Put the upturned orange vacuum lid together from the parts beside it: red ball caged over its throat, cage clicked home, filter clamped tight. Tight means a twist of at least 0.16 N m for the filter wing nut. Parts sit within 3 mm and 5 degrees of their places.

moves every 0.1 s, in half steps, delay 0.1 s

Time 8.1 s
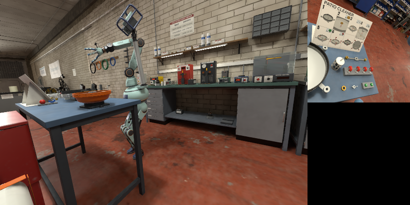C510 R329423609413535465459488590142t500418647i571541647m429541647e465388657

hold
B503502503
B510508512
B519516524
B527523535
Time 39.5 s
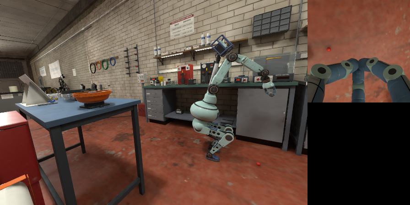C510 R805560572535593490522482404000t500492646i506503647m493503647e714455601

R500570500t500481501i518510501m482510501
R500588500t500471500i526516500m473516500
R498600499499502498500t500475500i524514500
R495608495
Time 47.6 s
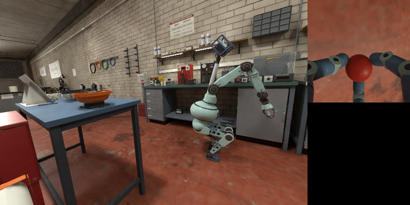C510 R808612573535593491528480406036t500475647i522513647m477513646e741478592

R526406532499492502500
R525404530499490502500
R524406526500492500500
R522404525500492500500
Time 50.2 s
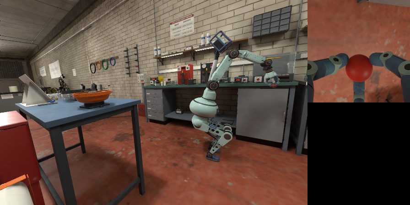C510 R819533584534593491539477411036t500475647i522513647m477514646e718443604

R500460500e499460504
R500460500e501460504
R500462500e501460502
R502458499e501458502
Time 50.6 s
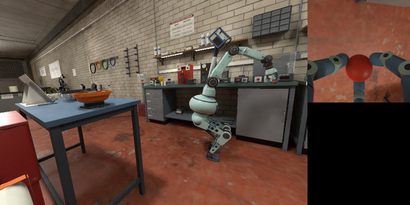C510 R819525584534594491539477411036t500475647i522513647m477514646e718437605

R502458499e501458502
R499460498e501458502
R499460498e501460502
R502462499e501462502
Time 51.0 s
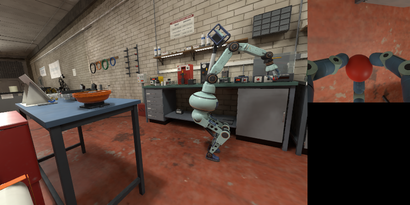C510 R819516584534593490539477411036t500475647i522513647m477514646e718427606

R502460499e501460502
R502460499e500460500
R500458500t500505498i492496497m507495497e500460500
R500460500e500460500
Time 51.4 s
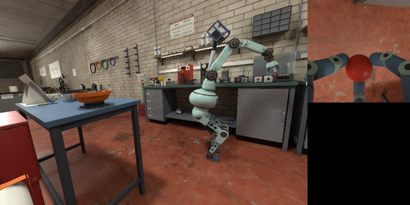C510 R820507583534593490539477411036t500475647i522513647m477514646e718419606

R500458500e500458500
R502458499e500458500
R502456499e500456500
R500458500e500456500
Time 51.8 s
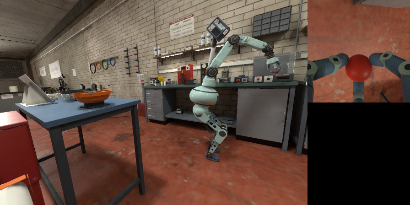C510 R820497583534593490539477411036t500475647i522513647m477513646e719407606

R500458500e500456500
R500458500e500456500
R500466500e502456499
R500474500e506456498
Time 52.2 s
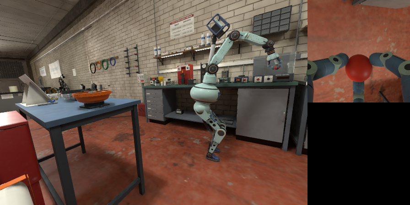C510 R820489583534593490539477411036t500475647i522513647m477513646e719400606

R500484500e506468498
hold
R497502503
hold
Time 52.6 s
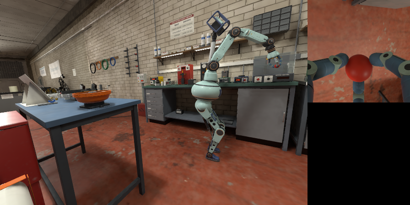C510 R820485583534594491539477411036t500475647i522513647m477513646e720393606

hold
hold
R501498498
B499499499
